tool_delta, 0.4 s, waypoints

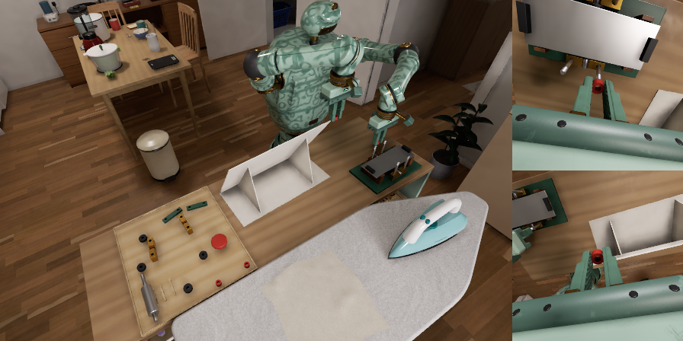R 222 561 773, 0 100 0, -86 0 -50, 16. L 430 757 864, 1 100 -1, -85 0 -52, 17. Base. Camera 889, -5 72 69, 100 6 0

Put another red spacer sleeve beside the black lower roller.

R500500500500500500484 L501501507500500500484 B500500500
